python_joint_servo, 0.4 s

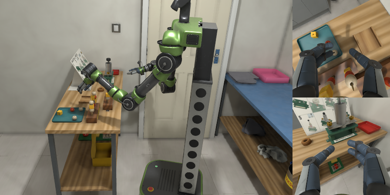R joints 61 7 101 77 -99 29, 502 -555 121, 93 -14 -34, -15 -99 0, 32, tips 0 -26 146, 12 24 147, -12 24 147. L joints -13 31 92 38 -93 85, 705 8 156, 55 -9 -83, -29 -95 -9, 39, tips 0 29 145, 12 -28 146, -12 -28 146. Torso joints 554. Base. Camera -45 1581 904, 16 -89 -42, -98 -20 4
right.servo_j([1.073, 0.130, 1.756, 1.340, -1.728, 0.513])
right.gripper.move(0.032)
right.move_thumb(0.000, -0.026, 0.146)
right.move_index(0.012, 0.024, 0.147)
right.move_middle(-0.012, 0.024, 0.147)
left.servo_j([-0.234, 0.546, 1.599, 0.656, -1.623, 1.484])
left.gripper.move(0.039)
left.move_thumb(0.000, 0.029, 0.145)
left.move_index(0.012, -0.028, 0.146)
left.move_middle(-0.012, -0.028, 0.146)
torso.move(0.554)
base.move(0.000, 0.000, 0.000)

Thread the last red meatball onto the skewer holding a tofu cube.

left.servo_j([-0.081, 0.646, 1.174, 0.799, -1.606, 1.035])
left.gripper.move(0.040)
left.move_thumb(0.000, 0.028, 0.145)
left.move_index(0.012, -0.027, 0.146)
